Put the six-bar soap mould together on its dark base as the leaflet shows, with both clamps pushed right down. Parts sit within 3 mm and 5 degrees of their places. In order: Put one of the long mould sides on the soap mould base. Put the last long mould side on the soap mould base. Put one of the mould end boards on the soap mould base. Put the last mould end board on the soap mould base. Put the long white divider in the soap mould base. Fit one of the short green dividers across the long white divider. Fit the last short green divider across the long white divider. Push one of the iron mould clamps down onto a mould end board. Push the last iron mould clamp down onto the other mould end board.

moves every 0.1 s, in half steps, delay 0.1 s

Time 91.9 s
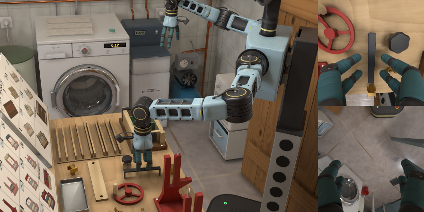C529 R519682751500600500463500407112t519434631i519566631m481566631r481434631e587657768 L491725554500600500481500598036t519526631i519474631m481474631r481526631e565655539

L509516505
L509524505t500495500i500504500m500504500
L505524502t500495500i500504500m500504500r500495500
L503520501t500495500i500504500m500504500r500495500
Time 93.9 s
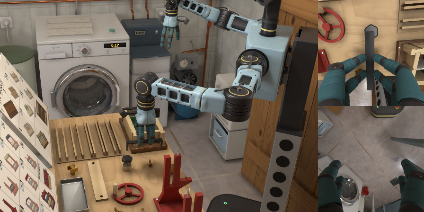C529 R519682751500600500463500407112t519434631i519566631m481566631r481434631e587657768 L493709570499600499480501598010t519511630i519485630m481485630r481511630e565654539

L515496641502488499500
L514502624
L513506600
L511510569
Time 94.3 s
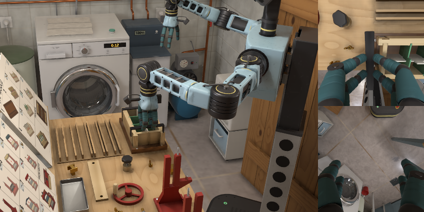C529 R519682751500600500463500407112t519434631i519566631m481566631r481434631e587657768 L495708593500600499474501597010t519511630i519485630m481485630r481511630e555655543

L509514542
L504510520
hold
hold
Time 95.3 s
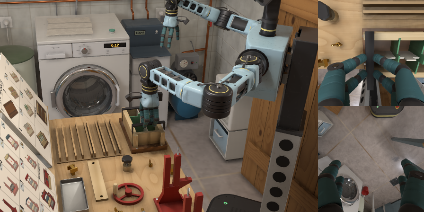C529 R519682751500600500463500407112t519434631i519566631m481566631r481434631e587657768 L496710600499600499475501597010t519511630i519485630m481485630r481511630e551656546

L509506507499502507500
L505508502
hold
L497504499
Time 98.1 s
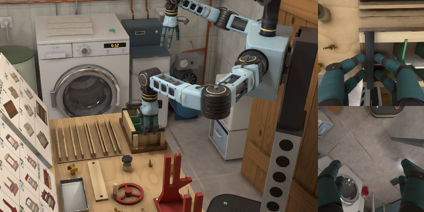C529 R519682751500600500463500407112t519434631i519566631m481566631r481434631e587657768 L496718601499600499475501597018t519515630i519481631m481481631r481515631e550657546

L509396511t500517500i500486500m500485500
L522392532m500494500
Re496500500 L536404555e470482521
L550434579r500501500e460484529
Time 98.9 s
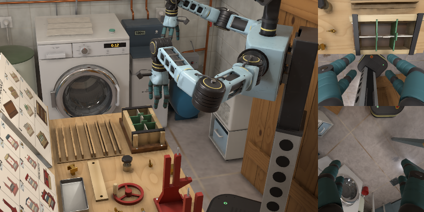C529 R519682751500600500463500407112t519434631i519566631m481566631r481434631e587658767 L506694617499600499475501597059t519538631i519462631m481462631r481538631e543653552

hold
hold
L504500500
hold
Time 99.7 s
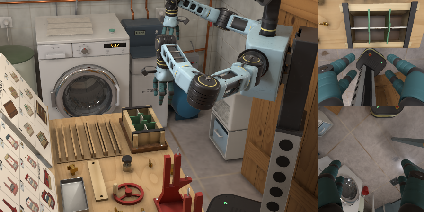C529 R519682751500600500463500407112t519434631i519566631m481566631r481434631e587658767 L509694623499600499475501597059t519538631i519462631m481462631r481538631e540653554

hold
hold
hold
hold
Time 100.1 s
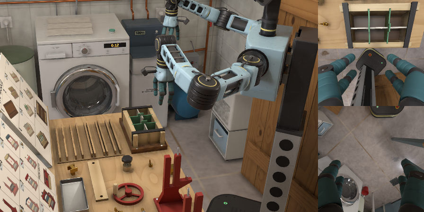C529 R519682751500600500463500407112t519434631i519566631m481566631r481434631e587658767 L509694622499600499475501597059t519538631i519462631m481462631r481538631e540653554

done
